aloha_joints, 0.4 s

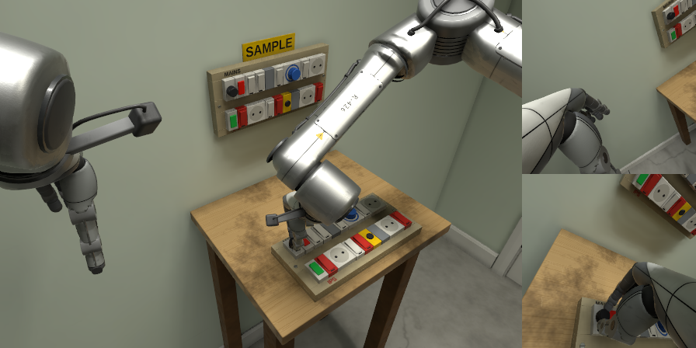R joints 108 24 -103 104 -108 79 -50, 527 27 59, -1 1 -100, 91 -41 -1, 6, tips 16 33 134, 17 64 135, 7 47 72, -11 44 63. L joints 46 90 -9 114 -94 90 -143, 502 365 315, 0 0 -100, -100 0 0, 104, tips 9 10 133, 25 -112 135, 6 -113 135, -11 -113 131. Torso joints 632. Base. Camera 140 355 605, 67 -43 -60, -56 -83 -2
[0.801, 1.566, -0.157, 1.986, -1.641, 1.572, -2.501, 1.00, 0.009, 0.010, 0.133, 0.025, -0.112, 0.135, 0.006, -0.113, 0.135, -0.011, -0.113, 0.131, 1.890, 0.425, -1.796, 1.814, -1.892, 1.378, -0.877, 0.06, 0.016, 0.033, 0.134, 0.017, 0.064, 0.135, 0.007, 0.047, 0.072, -0.011, 0.044, 0.063, 0.632, 0.000, 0.000, 0.000]

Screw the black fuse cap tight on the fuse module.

[0.803, 1.565, -0.158, 1.986, -1.642, 1.573, -2.500, 1.00, 0.009, 0.010, 0.133, 0.025, -0.112, 0.135, 0.006, -0.113, 0.135, -0.011, -0.113, 0.131, 1.815, 0.287, -1.762, 1.467, -1.526, 1.699, -0.403, 0.00, 0.018, 0.050, 0.129, 0.020, 0.050, 0.130, 0.007, 0.048, 0.068, -0.012, 0.046, 0.060, 0.632, 0.000, 0.000, 0.000]
